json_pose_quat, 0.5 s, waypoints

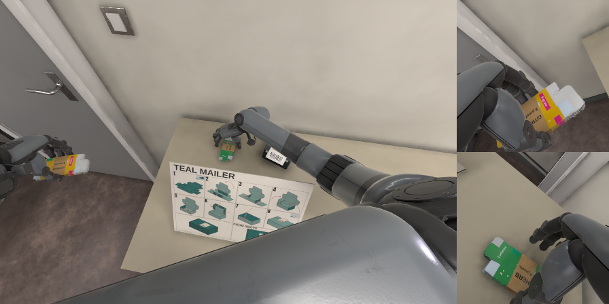R 581 -157 843, 0 0 -100, 49 87 0, 84, tips 16 -4 124, 28 97 125, 6 97 124, -17 97 121. L 469 331 1124, 1 0 -100, -99 14 -1, 54, tips 17 -12 124, 27 -83 125, 6 -82 124, -16 -82 121. Base. Head -17 59. Camera 116 -19 1581, 50 -15 -85, -29 -96 0
{"right": {"position": [0.581, -0.157, 0.843], "rotation": [0.000, 0.251, 0.968, -0.001], "gripper": 0.084, "thumb": [0.016, -0.004, 0.124], "index": [0.028, 0.097, 0.125], "middle": [0.006, 0.097, 0.124], "ring": [-0.017, 0.097, 0.121]}, "left": {"position": [0.469, 0.331, 1.124], "rotation": [0.002, -0.656, 0.754, -0.002], "gripper": 0.054, "thumb": [0.017, -0.012, 0.124], "index": [0.027, -0.083, 0.125], "middle": [0.006, -0.082, 0.124], "ring": [-0.016, -0.082, 0.121]}, "base": [0.000, 0.000, 0.000], "head": [-0.289, 1.025]}

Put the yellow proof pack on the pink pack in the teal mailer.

{"right": {"position": [0.579, -0.157, 0.831], "rotation": [-0.001, 0.253, 0.967, -0.001], "thumb": [0.016, -0.003, 0.124], "index": [0.029, 0.097, 0.125], "middle": [0.006, 0.098, 0.124], "ring": [-0.018, 0.097, 0.121]}, "left": {"position": [0.469, 0.332, 1.124], "rotation": [0.002, -0.655, 0.755, -0.001], "gripper": 0.039, "thumb": [0.018, -0.025, 0.123], "index": [0.028, -0.075, 0.125], "middle": [0.006, -0.079, 0.124], "ring": [-0.018, -0.079, 0.121]}, "head": [-0.291, 1.026]}
